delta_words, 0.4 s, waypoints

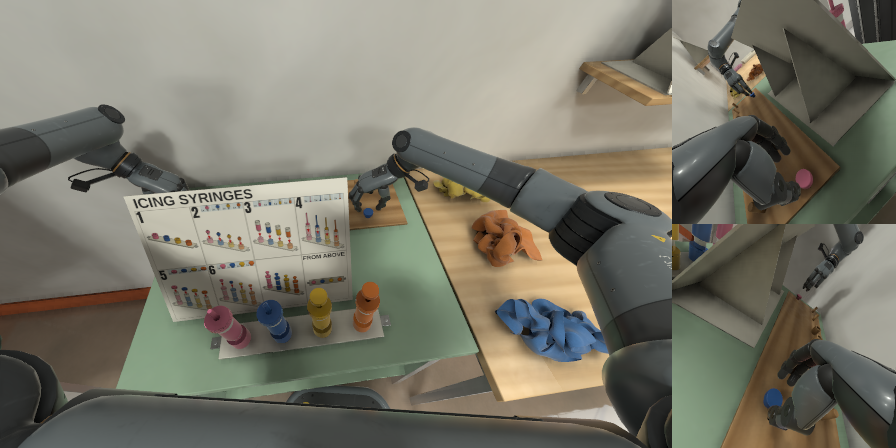R 97 544 491, 0 100 0, -100 0 5, 39, tips 17 19 123, 26 75 124, 6 75 124, -13 40 67. L -425 511 445, 0 100 0, -100 0 6, 39, tips 17 -19 124, 26 -74 124, 6 -74 125, -13 -40 66. Base. Camera 599, 0 79 62, 100 0 0

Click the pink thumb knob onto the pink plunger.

R right 0 close 1t500500500i500500500m500500500r500500499 L right 1 down 34 near 1 tipaway 0 open 1t500500500i500500500m500501500r500500500 B500500500
